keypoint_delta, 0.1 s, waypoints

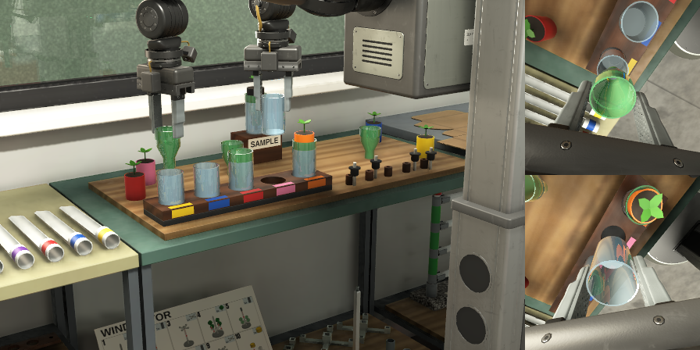R 19 311 1548, 0 100 0, 98 0 -20, 48. L -185 327 1408, 0 100 0, 75 1 -66, 49. Base. Camera 518, 0 29 96, 100 1 0

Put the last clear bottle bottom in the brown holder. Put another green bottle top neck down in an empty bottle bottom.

R499580494504500497495500500 L499500502498498502505500496 B500500500
